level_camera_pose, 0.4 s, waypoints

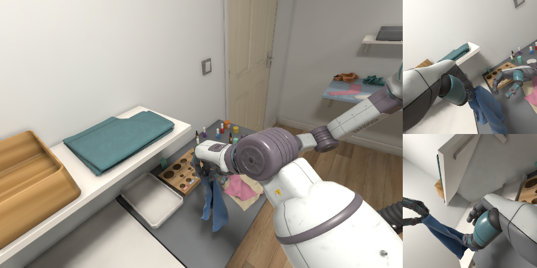R 1 558 493, -15 3 -99, -99 1 15, 36, tips 21 30 153, 30 86 155, 6 87 155. L -14 413 385, -19 97 17, 72 25 -64, 0, tips 21 -53 153, 30 -70 156, 6 -67 154. Base. Camera 755, -5 57 82, 100 9 0
R500640373485503401401501515036t500500500i500500500m500500500 L496603346481597517572525436000t500500500i500500500m500500500 B500500500

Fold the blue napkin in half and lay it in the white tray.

R502639371481503402402501519036 L496603346479597513582525448000t501489496i499512496m500504498
